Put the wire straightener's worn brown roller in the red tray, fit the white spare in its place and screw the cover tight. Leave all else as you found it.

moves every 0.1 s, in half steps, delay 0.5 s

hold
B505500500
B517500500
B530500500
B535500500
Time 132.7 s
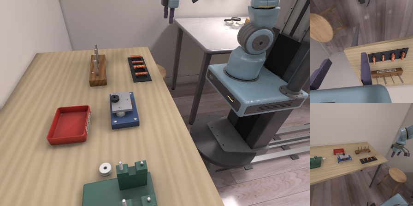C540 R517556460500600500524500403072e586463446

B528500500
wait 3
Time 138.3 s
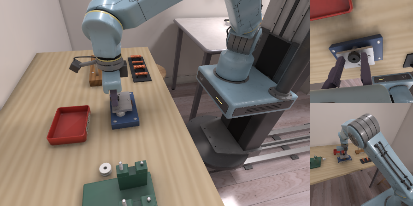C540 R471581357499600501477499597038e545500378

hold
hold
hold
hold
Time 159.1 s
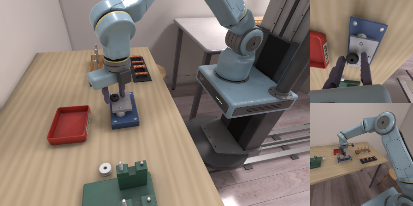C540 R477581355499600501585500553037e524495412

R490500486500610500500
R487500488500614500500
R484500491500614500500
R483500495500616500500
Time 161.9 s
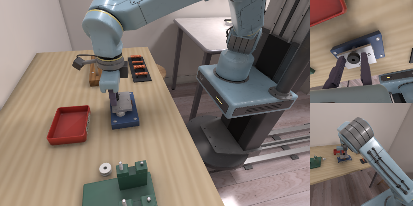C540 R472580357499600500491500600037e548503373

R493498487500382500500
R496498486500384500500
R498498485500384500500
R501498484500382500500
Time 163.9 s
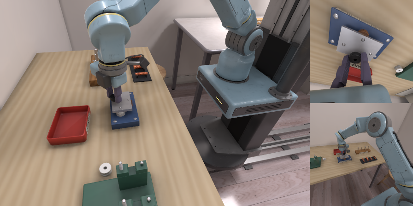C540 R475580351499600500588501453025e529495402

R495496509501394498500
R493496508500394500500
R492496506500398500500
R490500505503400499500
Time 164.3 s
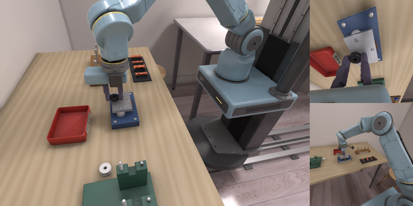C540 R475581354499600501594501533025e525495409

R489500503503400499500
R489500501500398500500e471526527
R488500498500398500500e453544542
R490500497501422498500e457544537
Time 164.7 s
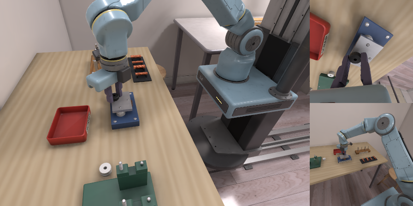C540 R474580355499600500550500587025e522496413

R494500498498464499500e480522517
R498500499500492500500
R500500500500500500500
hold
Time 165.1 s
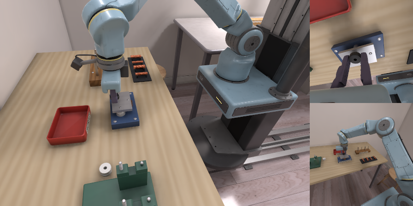C540 R472580356498600501475499597025e518500418

hold
R500494500
R501490496500502500500
R508486480500514500500
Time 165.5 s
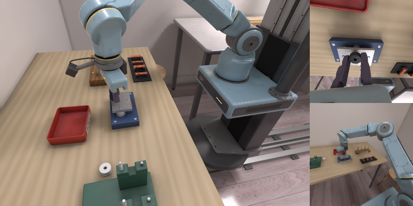C540 R471580355499600501451499587025e512506422

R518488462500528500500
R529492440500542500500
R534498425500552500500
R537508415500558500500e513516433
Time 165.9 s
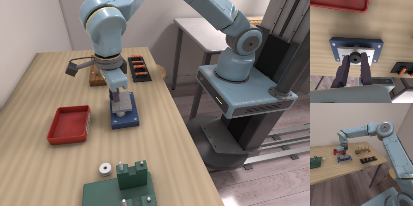C540 R471579355499600500452499588025e513506422

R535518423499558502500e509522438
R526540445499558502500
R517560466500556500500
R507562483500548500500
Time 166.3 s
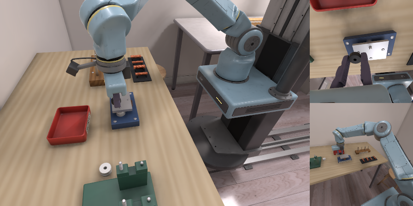C540 R477577343499600500480499598026e516506412

R502550494500536500500
R500534500498520499500
R500520500
R500508500
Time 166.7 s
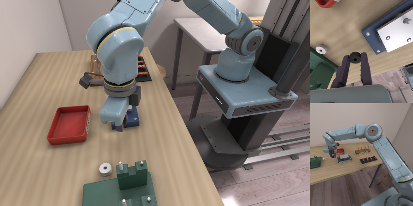C540 R482583331499600501519499598025e517510402

hold
hold
R499504502502498501540
R501502503
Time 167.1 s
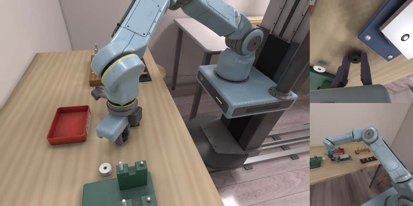C540 R483593329499600501541500591025e515515399

R501498503500500500500
R501488504
R501480503
R501472503500502500500
R501450504500512500500
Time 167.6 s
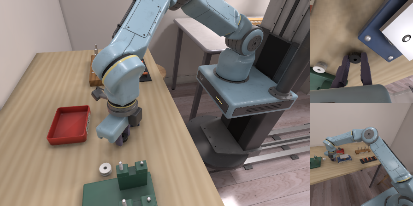C540 R483593329499600501540500592028e515515399

R502434515500528500500
R503444543500542500500
R504466568500554500500
R502482580500558500500e510454562
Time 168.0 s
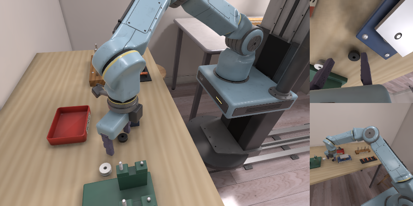C540 R483591330499600501540500591065e516513400

R504494575500558500500e509462557
R503500564500558500500
R504500547500556500500
R503500532500548500500
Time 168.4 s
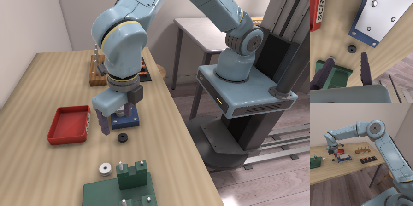C540 R484579337499600501562500579065e519505404

R500500521500536500500
R500500508500518500500
hold
hold
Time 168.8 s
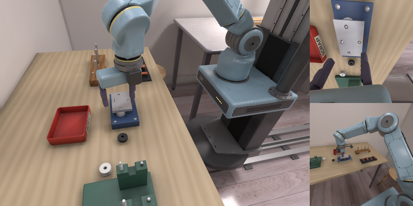C540 R485577353499600501592501540065e523494417

hold
hold
R499506502501500498500
R497512503
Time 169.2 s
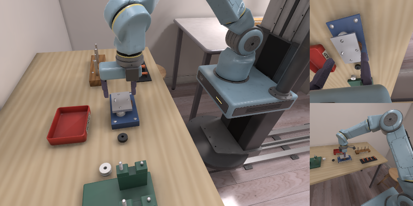C540 R485577355499600500597501523065e524493418

R497520501
R500526500
R500524500
R497518501
R496512499
R496506499
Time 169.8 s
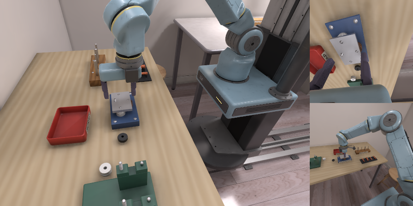C540 R484579356500600501597500524065e523494418

hold
hold
hold
R500500500500500500483
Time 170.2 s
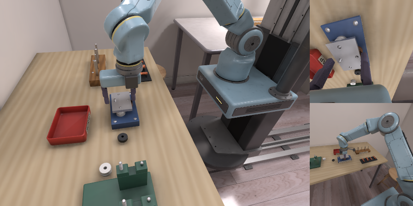C540 R484584356500600501597500524065e522496417

hold
hold
hold
hold
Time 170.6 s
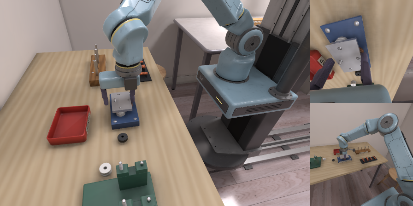C540 R484584356500600501597500524065e522496417

hold
R500490500500500500490
R500472500
R520462504
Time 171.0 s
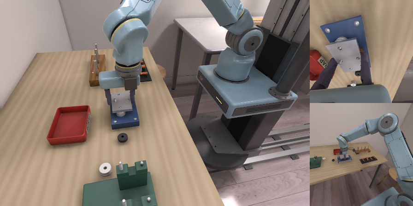C540 R483584356500600501597500524055e522496417

R551466512
R582480519
R593496525e545454524
R581522521e529472515
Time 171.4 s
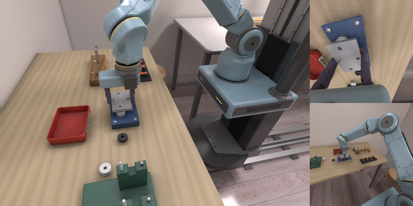C540 R484583356500600501597500524055e522496417

R558554516e504498499
R533570508
R513564504
R506548500
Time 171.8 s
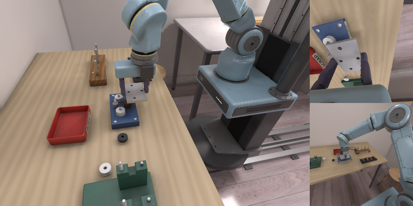C540 R496577359499600501597500524055e529488421

R501530498
R500514500
hold
hold
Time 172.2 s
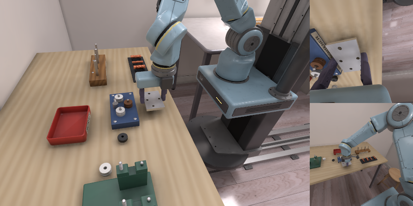C540 R507589362500600501597500524055e531486421

R499504502500500500510
R501502503500500500507
R503498503
R504490501
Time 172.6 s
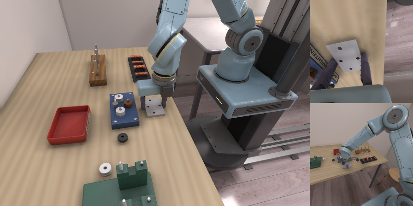C540 R508594361500600501597500524055e529489419

R502482501
R500472500
R498448499
R490428497
R471426493
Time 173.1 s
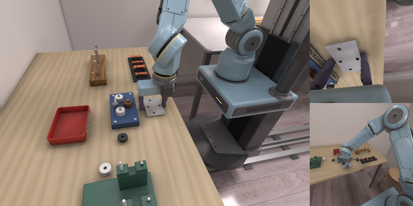C540 R508594362500600501597500524062e529488419

R450438486
R434464484
R428490482
R434500484
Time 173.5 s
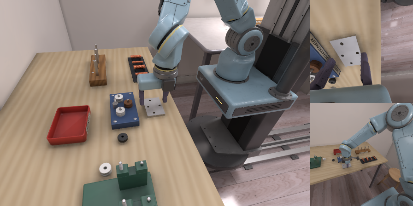C540 R508587362499600501597500524062e532485421

R448500486
R465500491
R479502493
hold
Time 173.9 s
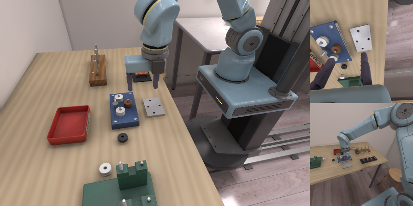C540 R498574359499600501597500524062e533484423

R498500499
hold
hold
R500504500500502500468
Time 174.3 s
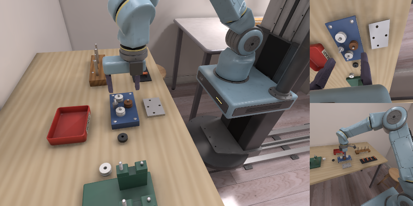C540 R487574356500600501597500524062e527490419

R500508500
R500514500498500499500
R500520500
R500528500e485514502
R500532500
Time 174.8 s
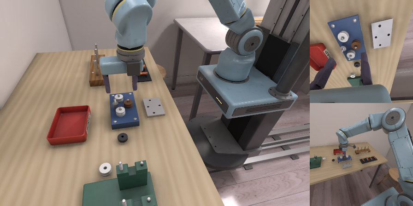C540 R486574356499600501597500524062e526491419

R500532500
R500530500
R498528499
R498526499
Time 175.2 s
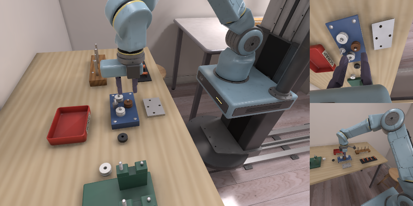C540 R485577356500600500597500523030e525492419

R498520499
R498510499
hold
hold
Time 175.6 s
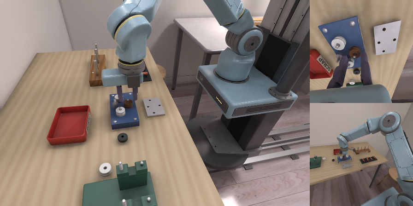C540 R485584356500600500597500523030e522495418

hold
R500500500500500500489
hold
hold
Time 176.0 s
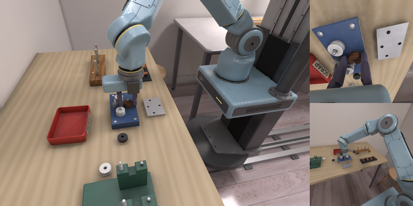C540 R485588356500600500597500523030e521497418

hold
hold
hold
R500496500500500500490
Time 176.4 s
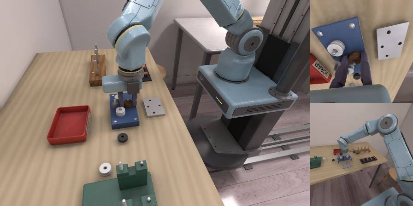C540 R485588356500600500597500523026e521497418

R500490500
R502478501
R502464501
R487456494
R462460482
R437474468
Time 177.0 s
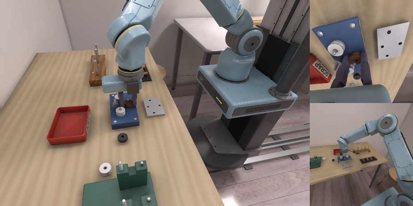C540 R485588356500600500597500523025e521497418

R422490461
R419498458
R424502462
R432502464
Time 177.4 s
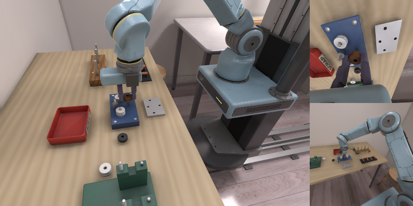C540 R484580355500600500597500523025e523494418

R439502468
R446504473
R453508477
R460518479496502505500
